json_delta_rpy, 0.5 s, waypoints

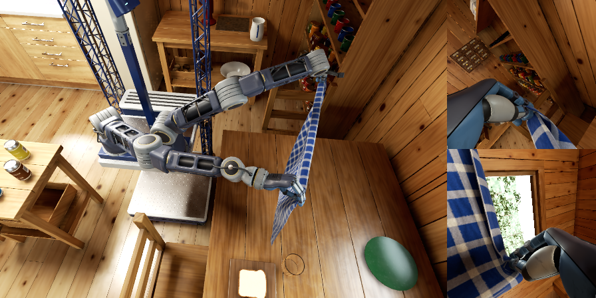R 563 651 488, 51 72 -47, -14 61 78, 0, tips 13 34 103, 19 41 105, 3 38 105, -11 38 102. L -11 807 487, -11 32 -94, 95 -25 -19, 0, tips 12 -38 105, 19 -43 106, 4 -38 104, -10 -38 102. Camera 866 434 1116, -59 -3 -81, -9 100 2

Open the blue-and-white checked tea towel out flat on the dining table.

{"right": {"position": {"x": 0.7, "y": -0.4, "z": 0.0}, "rotation": {"roll": 0.0, "pitch": -0.1, "yaw": 0.0}, "thumb": {"thumb_x": 5.4, "thumb_y": 34.2, "thumb_z": -22.8}, "index": {"index_x": -5.2, "index_y": -27.0, "index_z": -16.0}, "middle": {"middle_x": 2.7, "middle_y": -12.1, "middle_z": -8.0}, "ring": {"ring_x": 0.1, "ring_y": 0.4, "ring_z": -0.1}}, "left": {"position": {"x": -0.7, "y": -0.1, "z": 0.0}, "rotation": {"roll": 0.0, "pitch": 0.1, "yaw": 0.0}, "thumb": {"thumb_x": 7.8, "thumb_y": -42.7, "thumb_z": -29.2}, "index": {"index_x": -5.3, "index_y": 28.5, "index_z": -17.2}, "middle": {"middle_x": 0.9, "middle_y": 11.6, "middle_z": -6.9}, "ring": {"ring_x": 0.0, "ring_y": 0.2, "ring_z": -0.1}}}
